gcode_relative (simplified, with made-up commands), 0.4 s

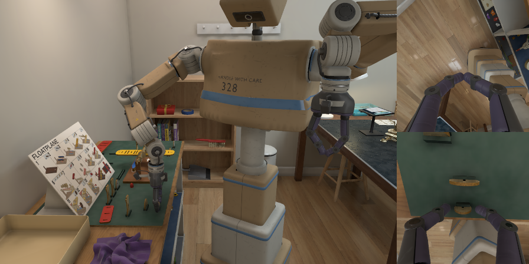R 299 -264 31, 0 0 -100, -86 -50 0, 45, tips 0 -31 146, 0 30 146. L 347 322 392, 0 0 -100, 0 -100 0, 0, tips 0 9 145, 0 -5 146. Base. Camera 1092 416 667, -81 -50 -31, -52 85 -1

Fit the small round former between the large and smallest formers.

T1 G91 G1 X0.0 Y0.0 Z0.0 A0.0 B0.0 C0.0 S35.2
T1 M100 (thumb) 0.0 4.9 0.0
T1 M100 (index) 0.0 -4.2 0.1
T2 G91 G1 X0.0 Y0.0 Z0.0 A0.0 B0.0 C0.0 S0.2
